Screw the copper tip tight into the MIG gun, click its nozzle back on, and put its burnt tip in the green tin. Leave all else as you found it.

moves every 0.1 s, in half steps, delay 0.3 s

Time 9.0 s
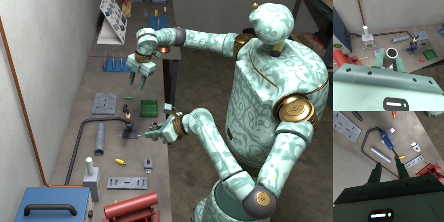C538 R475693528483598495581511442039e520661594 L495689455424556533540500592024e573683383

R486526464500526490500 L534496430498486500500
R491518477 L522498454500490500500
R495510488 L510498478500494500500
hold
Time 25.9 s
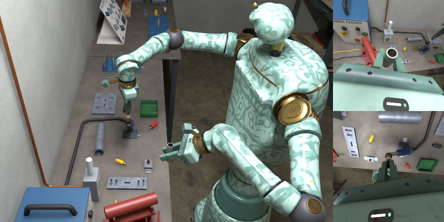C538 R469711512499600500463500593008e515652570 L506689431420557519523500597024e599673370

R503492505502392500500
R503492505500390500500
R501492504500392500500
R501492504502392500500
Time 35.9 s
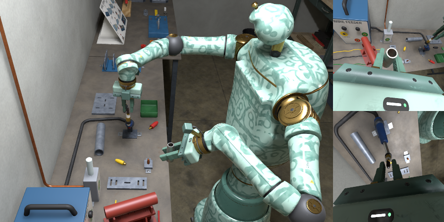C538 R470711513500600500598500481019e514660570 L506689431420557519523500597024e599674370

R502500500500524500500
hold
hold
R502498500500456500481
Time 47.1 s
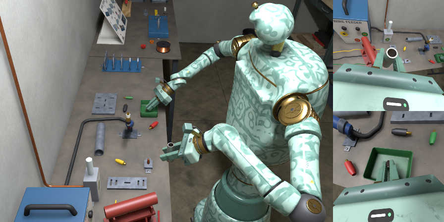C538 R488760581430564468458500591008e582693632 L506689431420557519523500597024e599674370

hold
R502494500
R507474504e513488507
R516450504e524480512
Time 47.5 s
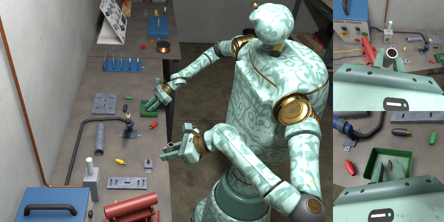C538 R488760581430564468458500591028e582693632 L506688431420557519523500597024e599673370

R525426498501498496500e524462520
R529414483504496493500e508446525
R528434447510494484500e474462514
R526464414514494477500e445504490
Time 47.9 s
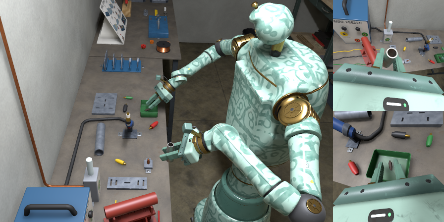C538 R489754582430564468459500591028e585691634 L506688431420557519523500597024e599673370

R521482398517494471500
R522486394516492471500
R521488400515492473500e405540450
R516490411512492476500e394502455
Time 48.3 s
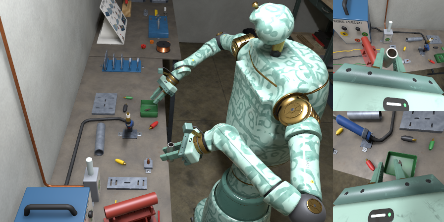C538 R495741572438573471455499590028e581685636 L506688431420557519523500597024e599673370

R511490414512494476500e385486451
R509494407515494475500e380492429
R503494398516494475500e384500405
R499496390515492475500e391490392
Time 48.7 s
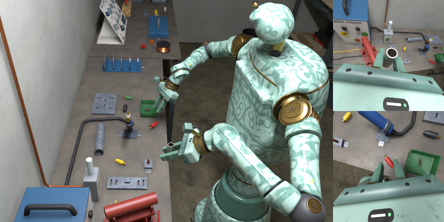C538 R499739551455586477450497587028e561693626 L506688431420557519523500597024e599673370

R494500391512494476500e398472388
R487502394512494478500e409460387
R483504395511494480500e422454382
R479506396511496480500e440458376
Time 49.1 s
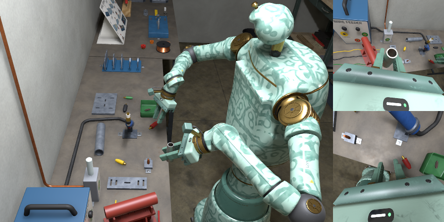C538 R500738529472595485446497584028e537692607 L506688431420557519523500597024e599673370

R476506399511496482500
R477506403508494484500
R482506417506496485500
R488504441504498491500
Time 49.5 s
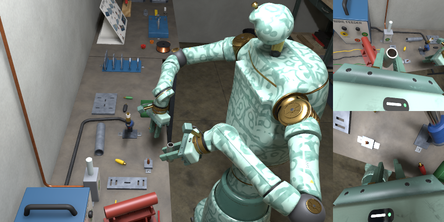C538 R497740507488599494442498581028e521683581 L506689431420557519523500597024e599673370

R494504466501498494500
R497502487
hold
R500500502500500502500
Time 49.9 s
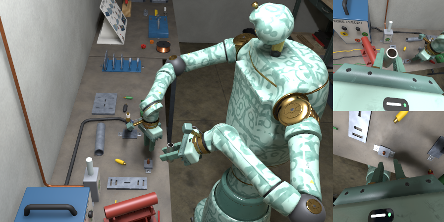C538 R494741489499600500440499580028e518680558 L506689431420557519523500597024e599673370

hold
hold
R501508496500468500494
R502518492500434500500
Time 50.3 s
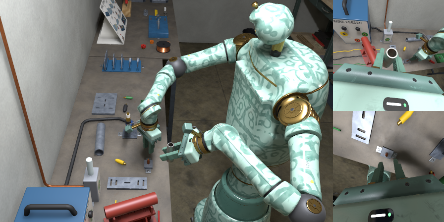C538 R493742487500600500439500579028e518680555 L506689431420557519523500597024e599673370

R502526492500420500500
R501530494500420500500
R500532498500420500500
R500530500500420500500
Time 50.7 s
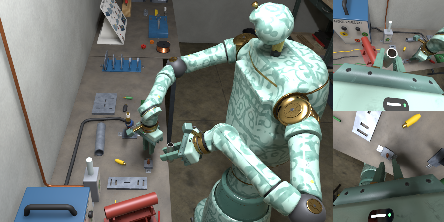C538 R493744487500600500422500563022e518679554 L506689431420557519523500597024e599673370

R500532500500420498500
R500532500499420498500e504512493
R500530500498420500500
R501528502500426500500
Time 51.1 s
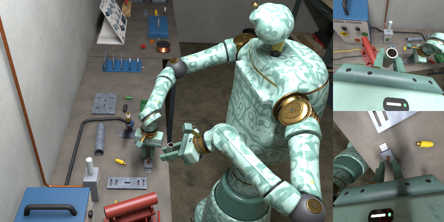C538 R493751486499600500400499509022e519679552 L506689431420557519523500597024e599673370

R500522500500452500500
R500516500
hold
R502502500
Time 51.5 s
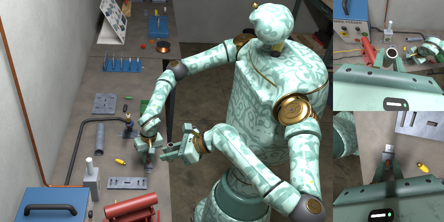C538 R493757486500600500412500453022e519681550 L506689431420557519523500597024e599673370

hold
hold
R502498500500500500478
hold
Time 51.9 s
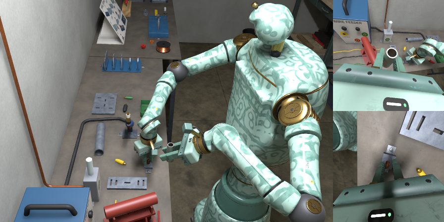C538 R493760486500600500416500446022e520682549 L506689431420557519523500597024e599673370

hold
hold
hold
hold
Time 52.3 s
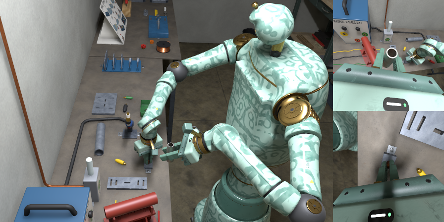C538 R493760486500600500416500446008e520682550 L506689431420557519523500597024e599673370

R500484500
R500466500500496500500
R497450503500484500500
R496438507500472500500
R493420511500464500500
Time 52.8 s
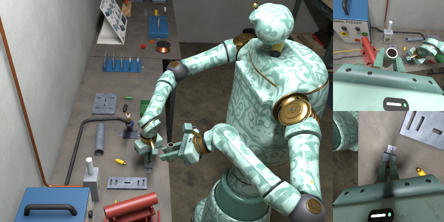C538 R493758486500600500416500446008e520681550 L506689431420557519523500597024e599674370

R490408514500462500500
R488402516500462498500
R488400516500462498500
R488400516500464500500
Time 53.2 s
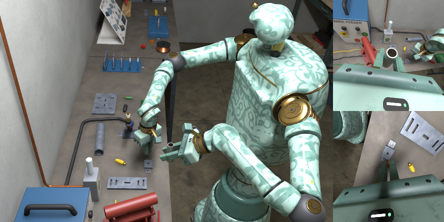C538 R492743487499600500429499429008e517672553 L506689431420557519523500597024e599673370

R484402521500464500500e496442516
R478408530500462498500
R467416541500462498500
R455434555500464500500
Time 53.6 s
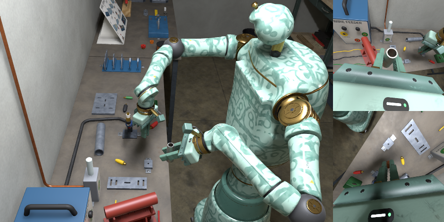C538 R489722491499600499451499413008e514658558 L506689431420557519523500597024e599673370

R447452563500464500500
R444476566500462500500
R449492564502464500500
R461500548501478502500
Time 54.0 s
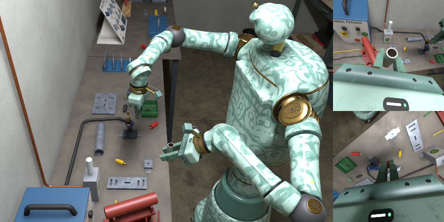C538 R481706500500600499477499403008e515647564 L506689431420557519523500597024e599673370

R476504529
R488504514500498500500
R497500505
hold
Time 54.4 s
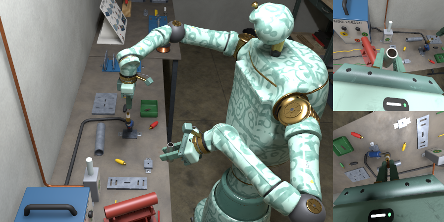C538 R471704511500600500497500400008e515644569 L506689431420557519523500597024e599673370

hold
hold
R502512499500494500500
R505522497500488500500
R502524499500484500500
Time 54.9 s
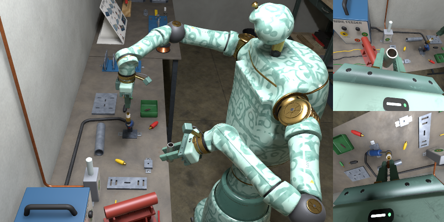C538 R470705513500600500497500400008e515644569 L506689431420557519523500597024e599673370

R500518502500492500500
R500512502500534500500
R500506500500578500500
R500502502500600502500
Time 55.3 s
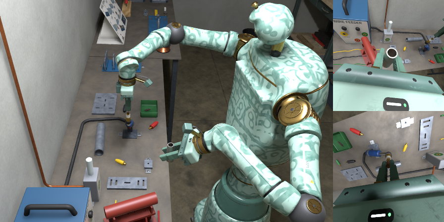C538 R470708512500600500505500400008e515646569 L506689431420557519523500597024e599673370

R500502502500604502500
R500502500500604500500e500518502
R500504500500604500500
R502504500500604500500
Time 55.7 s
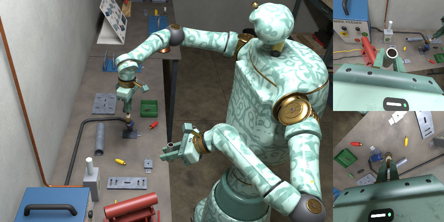C538 R470710512500600500461500408008e515648569 L506689431420557519523500597024e599673370

R504502501500604500500
R504502499500606500500
R504502499500606500500
R504502499500604500500
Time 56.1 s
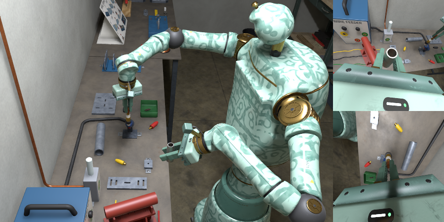C538 R470711513500600500408500461008e515652570 L506689431420557519523500597024e599673370

R504502499500604500500
R502502499500604500500e500522500
R502502499500604500500
R502502499500604500500
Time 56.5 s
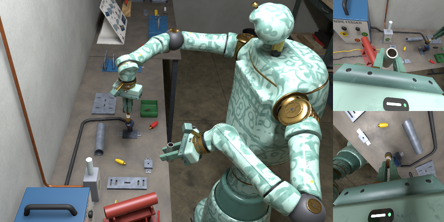C538 R470711513500600500407500537008e514654570 L506689431420557519523500597024e599673370

R502502499500604500500
R502502499500606500500
R502502499500606500500
R502502499500604500500
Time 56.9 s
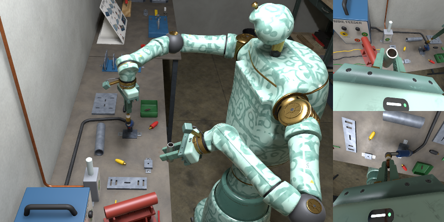C538 R470711512500600500459500591008e514657570 L506688431420557519523500597024e599673370

R502502499500604500500e501526494
R502502499500604500500
R502502499500604500500
R502502500500604500500e500504500
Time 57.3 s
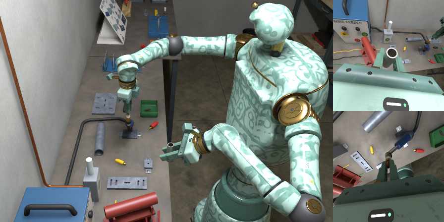C538 R470711512500600500534500594008e514660570 L506689431420557519523500597024e599673370

R502502500500606500500
R502502500500604500500e500502500
R502502500500604500500
R502502500500604500500e500500500
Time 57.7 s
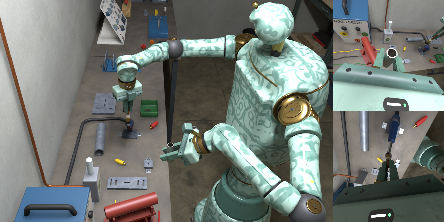C538 R470711512500600500590500543008e515664569 L506689431420557519523500597024e599673370

R502502500500598500500
R502502500500562500500
hold
R504502501500504500500
